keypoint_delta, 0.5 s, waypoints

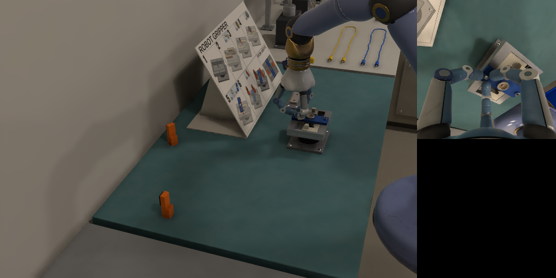R 220 740 1276, 1 100 0, 96 -1 -28, 14, tips 0 -15 132, 13 8 132, -13 7 132. Camera 817, -2 54 84, 100 4 0

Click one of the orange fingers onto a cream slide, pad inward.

R500469500495501501504501499t500500500i502501500m500501500
